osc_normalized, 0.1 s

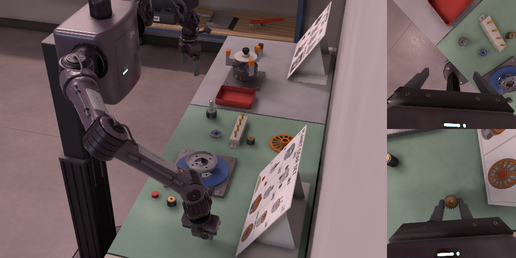R 487 -283 53, 1 34 -94, 100 -4 0, 34. L 205 422 252, 0 0 -100, 71 -71 0, 110. Base. Camera 829 -1369 1289, -26 77 -58, 95 31 -2

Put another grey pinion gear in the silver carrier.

[-0.023, 0.152, 0.013, -0.002, 0.005, 0.103, 0.56, 0.002, 0.003, -0.002, 0.000, 0.000, 0.000, -1.00, 0.000, 0.000, 0.000]
